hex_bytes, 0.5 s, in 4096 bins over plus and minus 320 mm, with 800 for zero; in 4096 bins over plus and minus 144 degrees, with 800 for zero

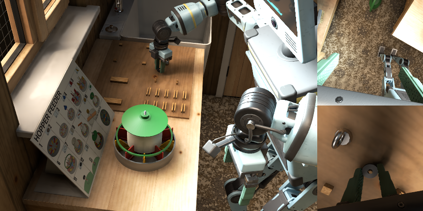R 43 1055 1439, -1 100 0, 63 0 -77, 27. L 201 684 521, 0 100 0, -15 0 99, 110. Base. Camera 1082, 2 67 74, 100 -4 0

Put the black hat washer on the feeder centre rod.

7FE806761800800800FF2800800800800800800000800800800
